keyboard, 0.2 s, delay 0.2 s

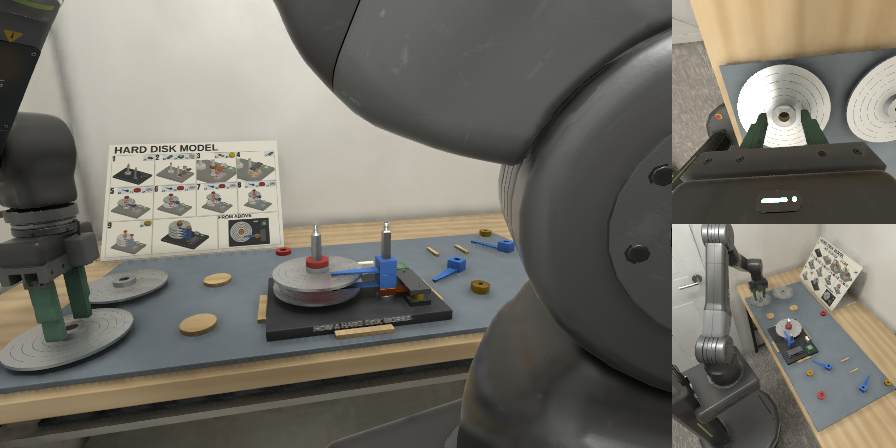R -358 220 399, 0 100 0, -17 0 99, 48. Base. Camera 261, -1 24 97, 100 3 0

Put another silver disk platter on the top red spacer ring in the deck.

-
